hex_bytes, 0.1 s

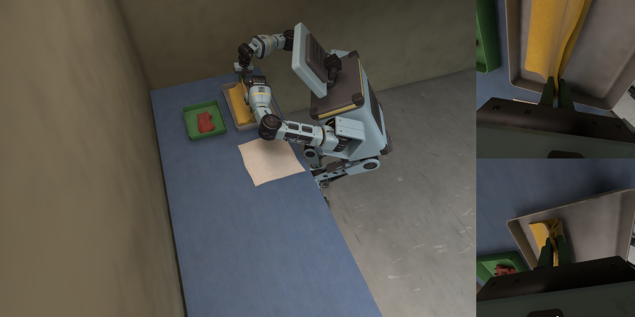R -26 1281 1438, -14 99 -4, 96 15 24, 9. L 38 1289 1190, -13 99 -5, 96 14 26, 9. Base. Camera 2179, -3 83 55, 100 4 0

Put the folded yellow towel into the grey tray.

80788885C83D800808F2F80389585A82D7FC7E8F3A800800800
